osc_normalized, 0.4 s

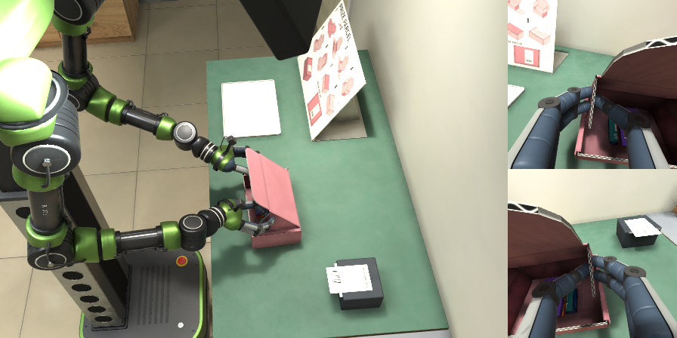R 495 -104 139, 91 3 -41, 1 -100 -4, 0, tips 0 -9 143, 12 6 145, -12 7 144. L 481 98 140, 91 9 -41, 12 -99 4, 0, tips 0 8 143, 12 -6 146, -12 -8 145. Base. Camera 448 -878 1434, 1 59 -80, 100 -6 -3

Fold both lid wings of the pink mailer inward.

[-0.001, 0.001, -0.002, -0.006, -0.011, 0.002, 1.00, 0.000, 0.000, 0.000, 0.000, 0.000, 0.000, 0.000, 0.000, 0.000, -0.001, -0.002, -0.003, 0.000, 0.000, 0.000, 1.00, 0.000, 0.000, 0.000, 0.000, 0.000, 0.000, 0.000, 0.000, 0.000, 0.000, 0.000, 0.000]
